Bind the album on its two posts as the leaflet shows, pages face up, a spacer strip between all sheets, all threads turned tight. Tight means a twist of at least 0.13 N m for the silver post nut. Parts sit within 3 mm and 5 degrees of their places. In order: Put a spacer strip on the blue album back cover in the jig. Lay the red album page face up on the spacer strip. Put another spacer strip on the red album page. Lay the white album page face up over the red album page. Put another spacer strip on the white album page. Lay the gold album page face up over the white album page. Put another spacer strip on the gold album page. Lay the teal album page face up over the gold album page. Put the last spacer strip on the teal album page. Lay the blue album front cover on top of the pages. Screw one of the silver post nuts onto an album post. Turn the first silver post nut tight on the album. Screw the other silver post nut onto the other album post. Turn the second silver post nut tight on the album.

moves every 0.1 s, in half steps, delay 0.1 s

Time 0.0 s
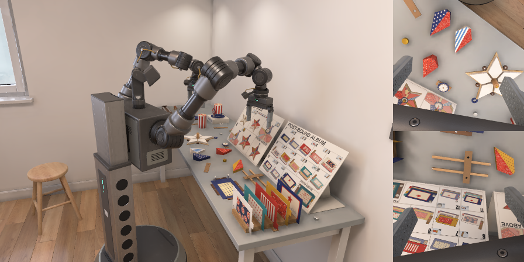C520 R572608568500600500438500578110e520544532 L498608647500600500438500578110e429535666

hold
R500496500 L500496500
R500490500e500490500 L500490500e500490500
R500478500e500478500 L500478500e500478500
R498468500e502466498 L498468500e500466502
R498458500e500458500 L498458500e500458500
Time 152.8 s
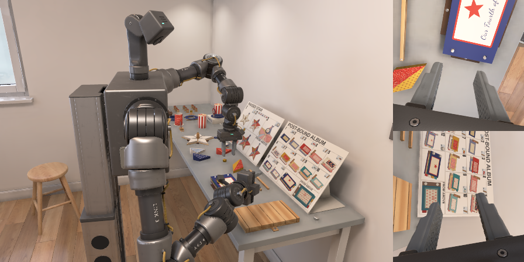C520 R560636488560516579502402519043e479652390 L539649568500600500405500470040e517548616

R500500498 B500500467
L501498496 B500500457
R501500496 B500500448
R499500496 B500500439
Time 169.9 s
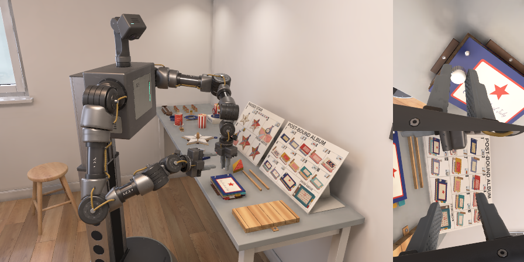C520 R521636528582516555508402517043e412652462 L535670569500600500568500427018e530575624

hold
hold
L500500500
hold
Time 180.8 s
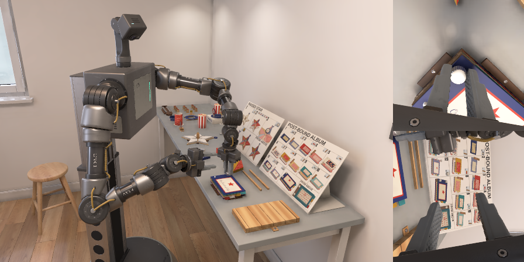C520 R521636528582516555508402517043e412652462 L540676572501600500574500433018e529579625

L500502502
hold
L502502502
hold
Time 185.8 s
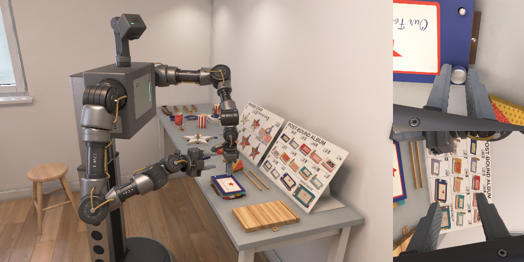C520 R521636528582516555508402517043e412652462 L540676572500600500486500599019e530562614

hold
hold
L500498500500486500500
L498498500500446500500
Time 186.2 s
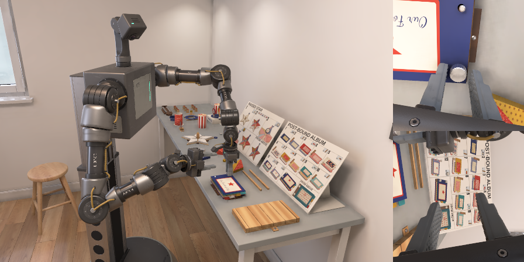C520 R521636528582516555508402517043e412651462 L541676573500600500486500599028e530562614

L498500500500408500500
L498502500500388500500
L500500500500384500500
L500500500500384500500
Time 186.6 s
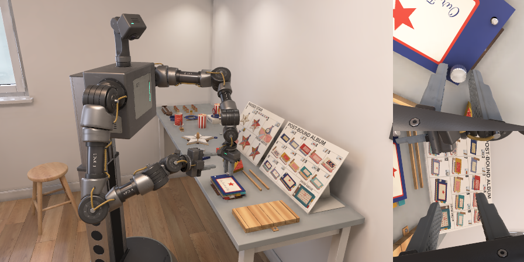C520 R521636528582516555508402517043e412651462 L541676572500600500432500574028e530565618

L500500500500382500500
L500500500500382500500
L500500500500382500500
L500500500500384500500
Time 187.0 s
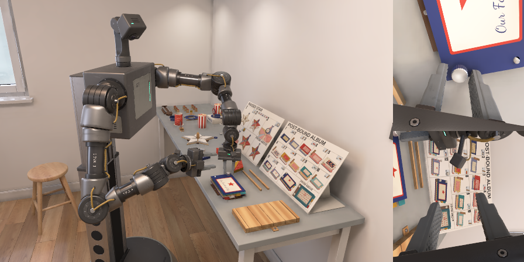C520 R521636528582516555508402517043e412651462 L541676573500600500400500503028e530571622

L500500500500386500500
L500500500500384500500
L498500500500384500500
L500500500500384500500
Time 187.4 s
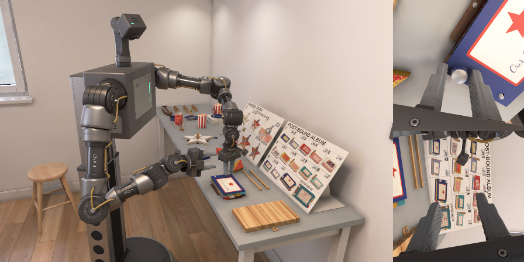C520 R521636528582516555508402517043e412651462 L541676572500600500428500431028e530577624

L500500502500384500500
L500500500500384500500e497520505
L500500500500384500500e500506500
L500500498500384500500
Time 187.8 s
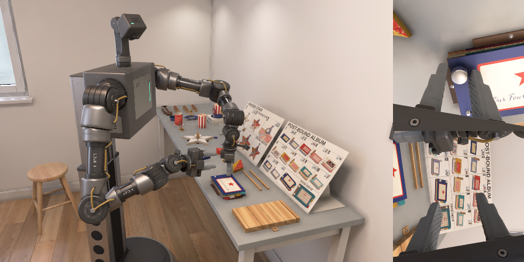C520 R521636528582516555508402517043e412652462 L541676573500600500498500400028e529583627

L500500498500384500500e501496496
L500500500500382500500
L500500500500384500500e501492496
L498500500500384500500
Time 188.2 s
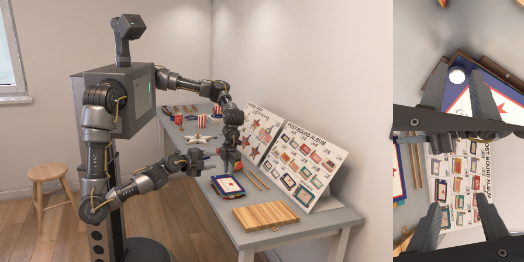C520 R521636528582516555508402517043e412652462 L541676572500600500570500429028e529583627

L500500500500384500500e502492498
L500500500500384500500
L500500500500384500500e501498496
L498500500500384500500e500500500
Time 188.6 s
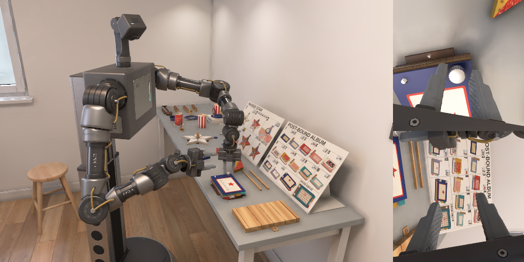C520 R521636528582516555508402517043e412652462 L541676572500600500600500499028e529583627

L500500502500384500500e501498496
L500498500500384500500e500498500
L500498500500384500500
L500500500500382500500
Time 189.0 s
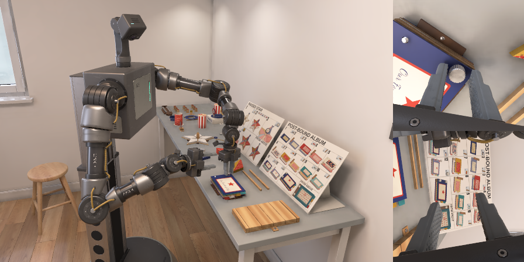C520 R521636528582516555508402517043e412652462 L541676573500600500571499570028e529583626

L500502500500396500500e495520507
L500500500500438500500
L500500500500476500500
hold
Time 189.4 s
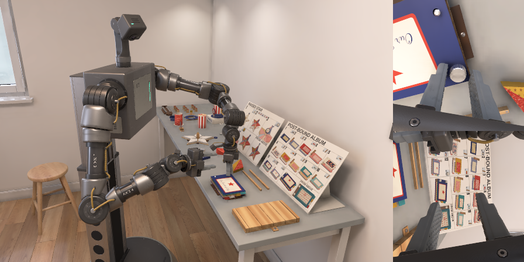C520 R521636528582516555508402517043e412652462 L541676573500600500521500598028e528586627

hold
hold
hold
L498500502
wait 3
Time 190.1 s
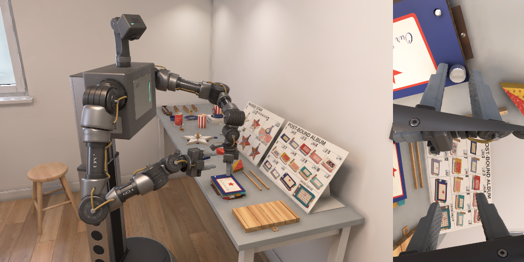C520 R521636528582516555508402517043e412652462 L541676573500600500520500598028e528586627

L500500500500500500488
hold
hold
hold
L500500502500512500500
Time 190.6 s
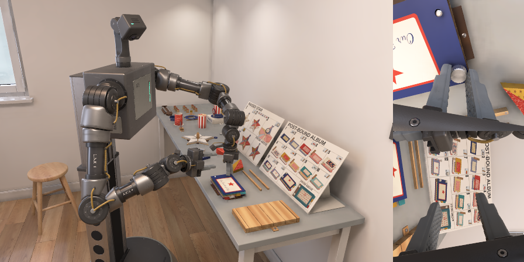C520 R521636528582516555508402517043e412652462 L541676572500600500520500598019e528586627

L500500502500552500496
L500500502500592500500
L501500504500612500500
L501500504502616500500e506468489
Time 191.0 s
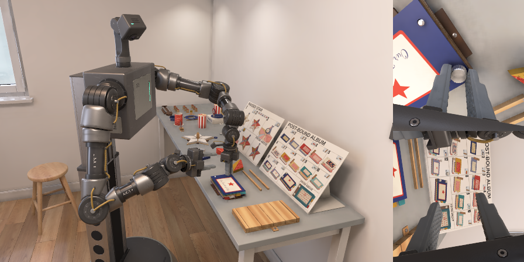C520 R521636528582516555507402517043e412652462 L541676572500600500558500582019e529585627

L501500504502618500500
L501500504502620500500
L501500504500618500500
L500500502500618500500e503468487
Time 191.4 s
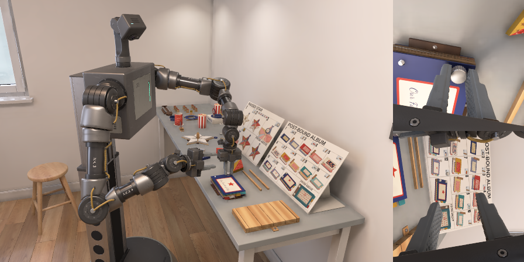C520 R520636528582516555507402517043e412652462 L540676572500600500599500517019e529579625

L500500502500618500500
L500500502502618498500
L500500502502616498500
L500498502500616500500
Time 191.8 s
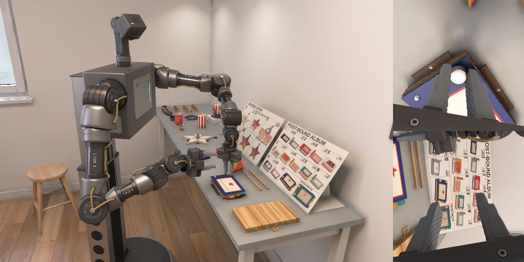C520 R521636528582516555508402517043e412652462 L541676572500600500581500441019e530574623

L500498502500616500500e501468484
L500498502500616500500
L500498502502616500500e499482486
L500498502502616500500
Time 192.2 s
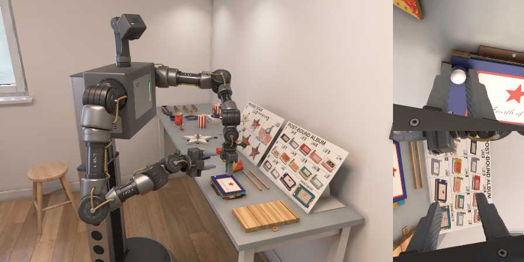C520 R521636528582516555508402517043e412652462 L541676572500600500516500401019e530568620

L501498504500618500500e502496498
L501498504500618500500e500496500
L501498504500618500500e500500502
L501498504500616500500e500502502
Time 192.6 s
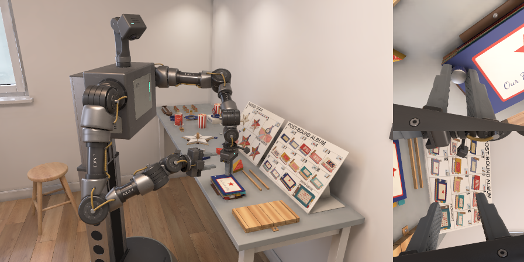C520 R521636528582516555508402517043e412652462 L541676572500600500440500420019e530567619

L501498504500616500500
L501498504500616500500e500500502
L501498504502616498500e500500500
Re505504497 L501498504502616498500e500502502
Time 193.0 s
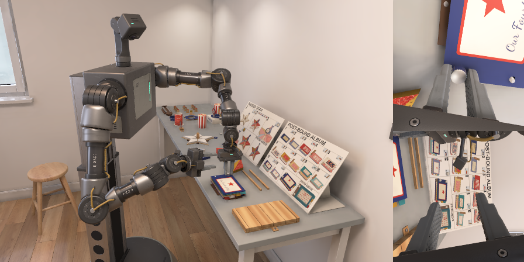C520 R521636528582516555508402517043e412651462 L540676572500600500401500486019e530567619

Re502498498 L501498504502616500500e500500502
L501498504500616500500
L501498504500616500500
L501498504502616500500
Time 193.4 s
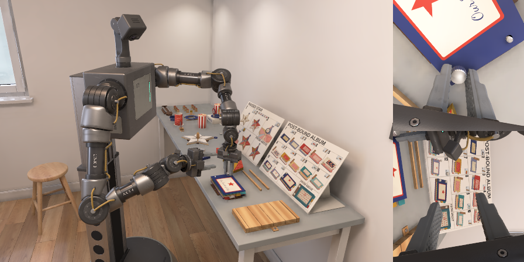C520 R521636528582516555508402517043e413652462 L540676572500600499421500561019e530567619

L501498504502616500500
L503498504502604500500
L503498504502564500500
hold
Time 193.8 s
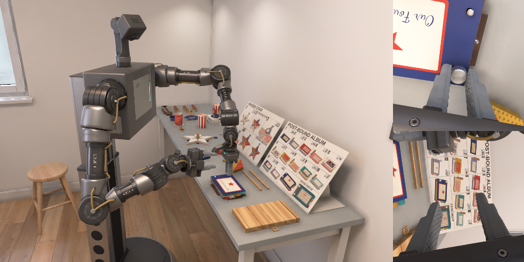C520 R521636528582516555508402517043e413652462 L540676572500600500481500598019e530562615

L503498504500504500500
hold
hold
L500500500500500500500
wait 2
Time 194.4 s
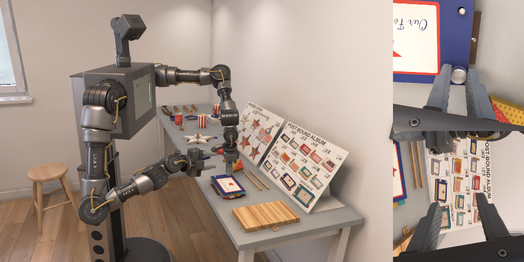C520 R521636528582516555508402517043e413652462 L540676572499600500487500599019e529561614

hold
hold
L500500502500500500510
L500500502500500500509
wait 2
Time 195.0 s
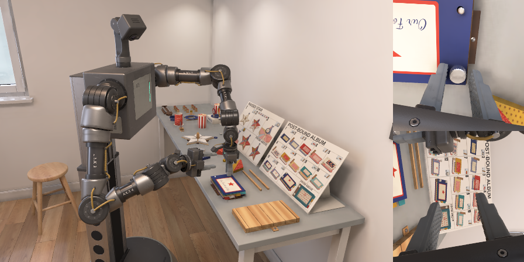C520 R521636528582516555508402517043e413652462 L540676573499600500487500599028e529561614

L500498500502474498500
L500498500502432498500
L500498500500398500500
L500500502500386500500e503544536
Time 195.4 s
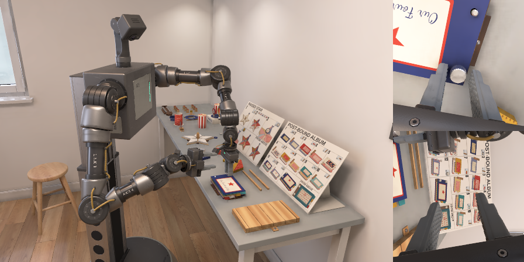C520 R521636528582516555508402517043e413652462 L540676573500600500460500591028e530563615

L500500502500384500500
L500500502500382500500
L500500500500382500500
L500500500500384500500
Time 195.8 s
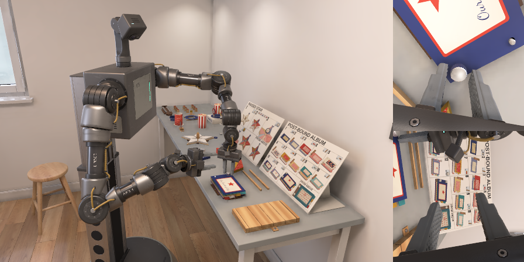C520 R521636528582516555508402517043e412652462 L541676573500600500407500536028e530570621

L500500500500384500500
L500500500500384498500
L500502500500384500500
L500500500500384500500e499516504
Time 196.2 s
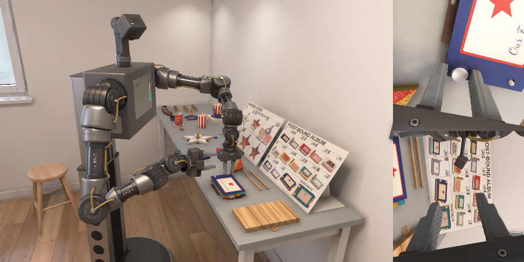C520 R521636528582516555508402517043e412652462 L541676573500600500409500458028e530576625

L500500500500384500500
L500500500502384500500
L498500500500382500500
L500500500500384500500e497518505
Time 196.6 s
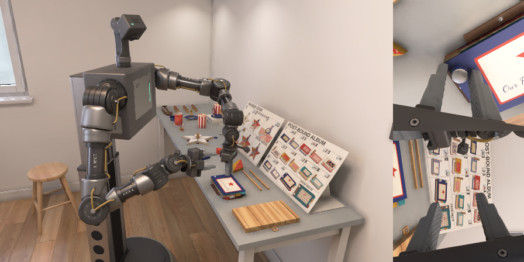C520 R521636528582516555508402517043e413652462 L541676573500600500465500406028e529580626

L500500500500384500500
L500500500500384500500e500498500
L500500500500384500500
L500500500500384500500e502492498
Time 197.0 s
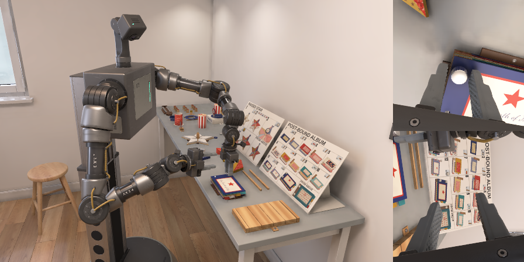C520 R521636528582516555508402517043e413652462 L541676573500600500543500410028e529583627

L500500500500384500500
L500498500500386500500e502492498
L500500500500384500500e500498500
L500500500500384500500e502490498
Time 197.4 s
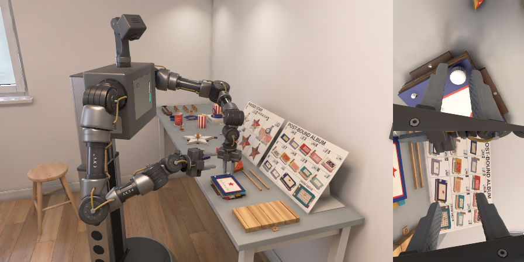C520 R521636528582516555508402517043e413652462 L541676573500600500594500467028e529583627

L498500498500384500500
L500498500500384500500e500500500
L500500500500384500500e500504498
L500500500500384500500e501496496
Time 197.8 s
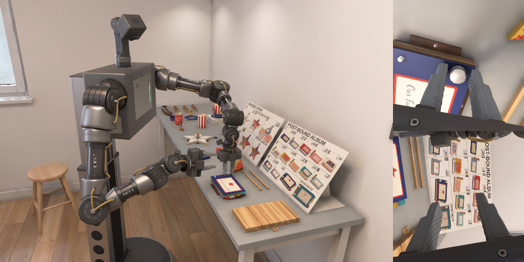C520 R521636528582516555508402517043e413652462 L541676573500600500590500543028e529583627

L500500498500382500500e500500498
L500500500500382500500
L500500500500408500500
L498500502500448500500
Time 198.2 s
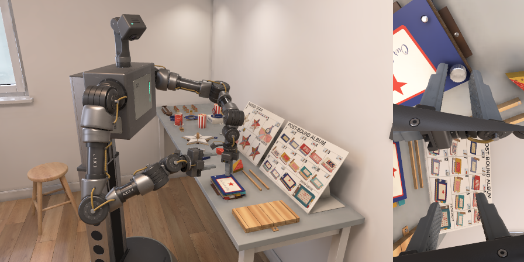C520 R521636528582516555507402517043e413652462 L541676572500600500533500594028e529583626

hold
hold
L500500500
L500500500500502500488
hold
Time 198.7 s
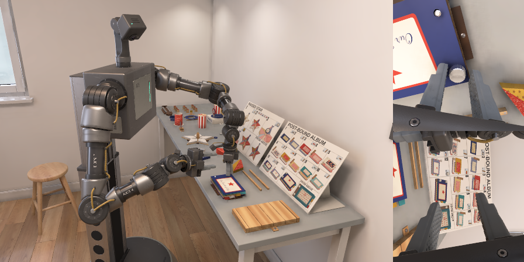C520 R521636528582516555508402517043e413652462 L541676573500600500520500598028e528585627

hold
hold
L500500502500506500500
L500500502500542500496
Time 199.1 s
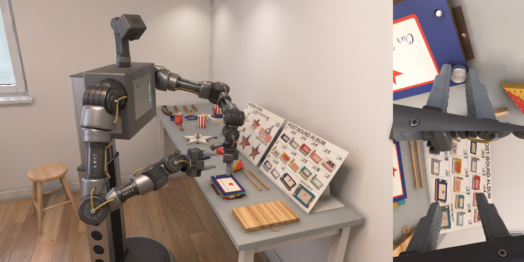C520 R521636528582516555508402517043e412652462 L541676572500600500521500598019e528585627

L500500502500584500500e505476495
L500500502500610500500
L501500504500618500500
L501500504502618500500
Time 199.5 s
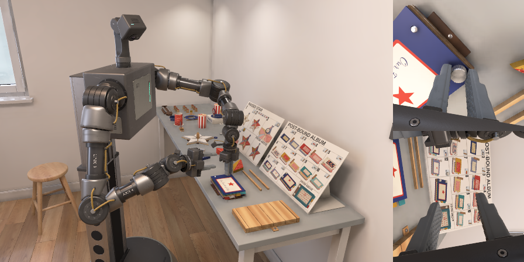C520 R521636528582516555508402517043e413652462 L541676572500600499569500572019e529582626

L501500504502618500500e503468487
L501500504502618500500
L501498504502618500500
L500498502500620498500
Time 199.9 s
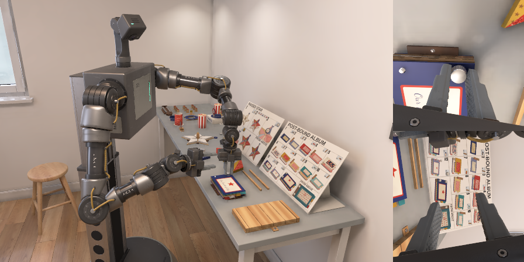C520 R521636528582516555507402517043e412652462 L540676573500600500600500502019e530577624

L500498502500618500500e503466483
L500498502500618500500
L500498502502618500500
L500498502502616500500
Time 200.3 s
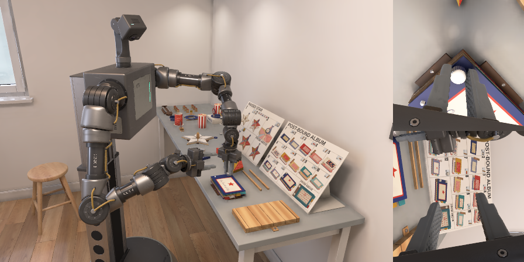C520 R521636528582516555508402517043e413652462 L541676573500600500571500429019e530571622

L500498502500616500500e500480488
L498498502500616500500e501490494
L498498502500616500500e500498500
L498498502500616500500
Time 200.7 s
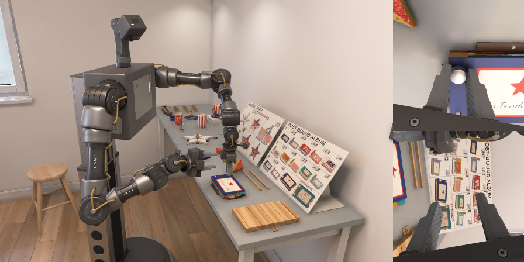C520 R521636528582516555508402517043e413652462 L541676572500600500499500400019e530568619

L498498502500618500500e502498498
L499498504500616500500e501502504
L499498504500616500500
L499498504500616500500e500498502
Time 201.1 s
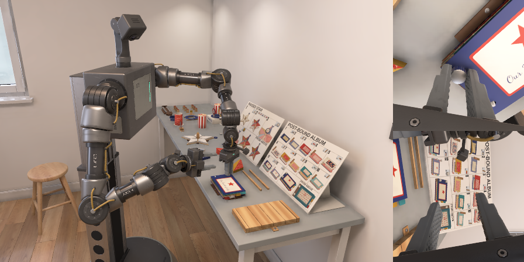C520 R521636528582516555508402517043e412652462 L541676572500600500429500430019e530567619

Re502502500 L501498504502618500500e500500500
L501498504502616500500e500506502
Re498498502 L501498504502618500500e500502502
L501498504500616500500
